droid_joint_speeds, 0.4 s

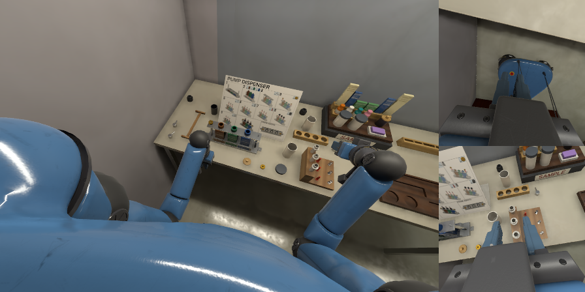R joints 16 9 133 10 -98 -9, 537 -315 1125, 71 -3 -70, -4 -100 0, 40. L joints -3 -3 114 0 -111 3, 407 197 905, 1 1 -100, 0 -100 -1, 14. Torso joints 742. Base. Head 18 58. Camera 89 15 1654, 50 16 -85, 31 -95 0

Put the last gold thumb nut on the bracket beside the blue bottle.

[0.07, -0.03, 0.05, 0.06, -0.01, -0.03, 0.57, -0.05, -0.04, 0.07, -0.02, -0.02, 0.04, 0.85, 0.000, 0.138, 0.115, -0.036, 0.00, 0.00]
